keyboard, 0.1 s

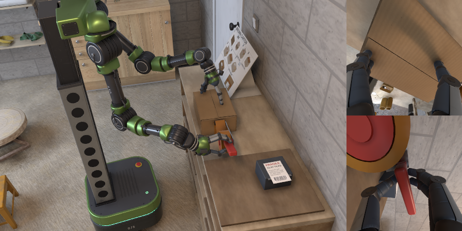R 164 1073 1147, 100 3 9, 2 -98 19, 16, tips 0 -18 145, 12 14 146, -12 16 146. L 125 1075 1528, 0 100 0, 59 0 -80, 126, tips 0 75 145, 12 -75 147, -12 -74 146. Base. Camera 1193, -5 61 79, 100 8 0

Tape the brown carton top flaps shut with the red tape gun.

R> a1 f1 w3 x15 L> x9
